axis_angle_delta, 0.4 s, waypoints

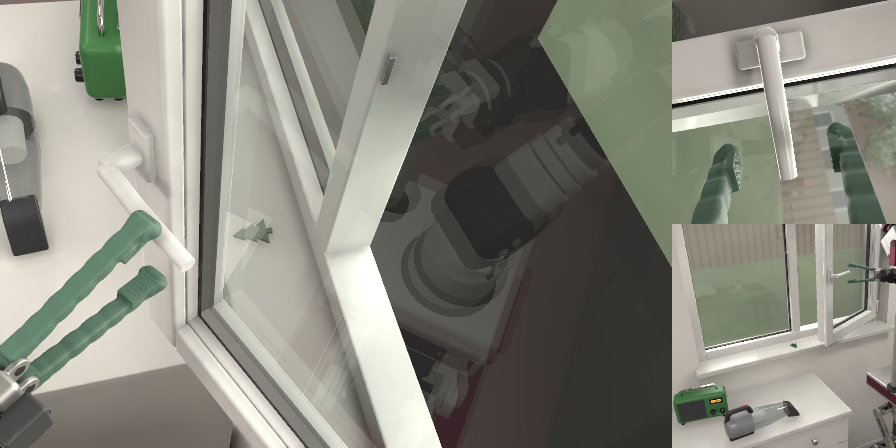R 316 193 637, 80 60 1, -2 2 100, 70. Camera 297 -119 1174, 29 49 -83, 95 -28 16

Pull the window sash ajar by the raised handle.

position: -3.0 -2.1 0.0; rotation: -0.92 0.39 -0.07 0.7
